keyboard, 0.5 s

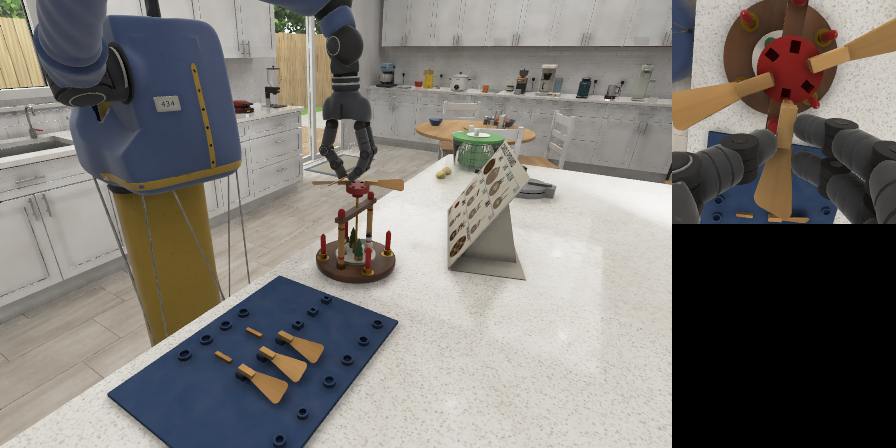R 29 255 860, 4 100 -2, 90 -5 -43, 10, tips 0 -17 177, 15 16 178, -15 16 178. Base. Camera 530, 0 42 91, 100 0 0

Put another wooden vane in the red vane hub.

> f11 w2 e1 x10
